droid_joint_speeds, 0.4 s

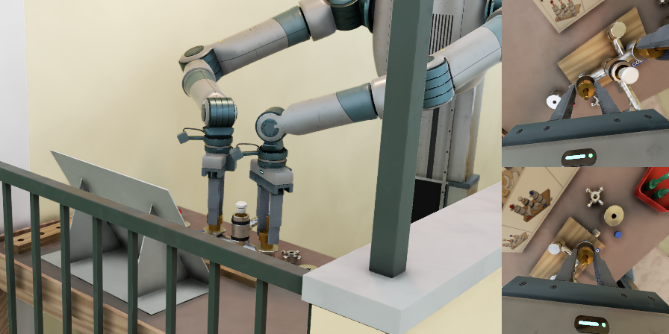R joints 49 52 -69 101 -116 82 -64, 552 -345 93, 0 0 -100, -94 -35 0, 39. L joints 74 -12 -106 59 -98 71 -141, 583 -182 93, 0 0 -100, -58 -82 0, 48. Torso joints 896. Base. Camera 2038 575 701, -84 -47 -26, -50 87 4

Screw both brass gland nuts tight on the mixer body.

[-0.19, -0.06, 0.29, -0.01, -0.09, 0.15, 2.01, 0.80, -0.03, 0.01, 0.05, 0.01, -0.06, 0.04, 1.53, 0.63, 0.000, 0.000, 0.000, 0.000]
